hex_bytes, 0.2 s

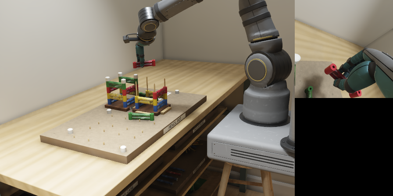R -37 265 1255, -2 99 13, -18 -14 97, 8, tips 12 26 104, 17 47 106, 3 46 103. Base. Camera 1230, -1 31 95, 100 5 0

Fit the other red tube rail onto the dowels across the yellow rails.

89063A76884B847571FFF800800800800800800800800800800800800
